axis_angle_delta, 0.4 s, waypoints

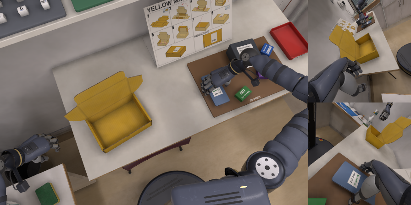R 434 -401 890, 0 0 -100, 13 99 0, 94, tips 15 -8 124, 21 101 125, 4 101 125, -13 102 122, -28 101 104. L 486 338 1027, 0 -1 -100, -31 95 -1, 31, tips 15 -24 124, 21 -70 126, 4 -69 125, -13 -70 122, -28 -72 109. Base. Camera 173 81 1945, 31 -18 -94, -49 -87 0

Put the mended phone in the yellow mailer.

right position: 0.0 0.1 -0.2; rotation: -0.16 -0.93 -0.32 0.1; gripper: 9.3; thumb: 0.0 0.1 0.0; index: 0.0 -0.1 0.0; middle: 0.0 -0.1 0.0; ring: 0.0 -0.1 0.0; little: 0.0 0.0 0.0
left position: 0.0 0.0 0.0; gripper: 3.1; thumb: 0.0 0.0 0.0; index: 0.0 0.0 0.0; ring: 0.0 0.0 0.0; little: 0.0 0.0 0.0
base: 0.0 0.0 0.0
